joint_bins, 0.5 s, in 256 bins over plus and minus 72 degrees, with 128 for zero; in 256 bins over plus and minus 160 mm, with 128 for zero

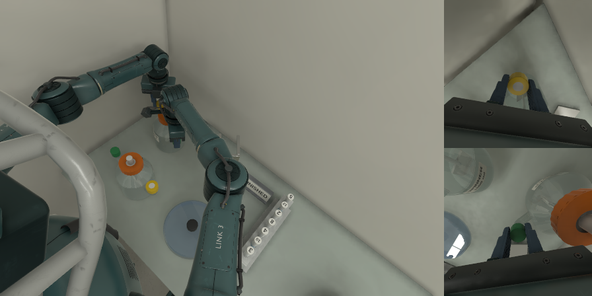R joints 81 -13 -94 43 -94 82 109, 524 99 127, 0 0 -100, 79 61 0, 27. L joints 76 18 -72 37 71 -87 -136, 635 234 125, 1 0 -100, 45 -89 0, 35. Torso joints 448. Base. Camera 115 -179 846, 53 15 -83, 44 -89 12

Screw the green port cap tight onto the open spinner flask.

126 128 132 128 123 130 216 0 128 128 128 128 128 128 128 0 127 128 128 128
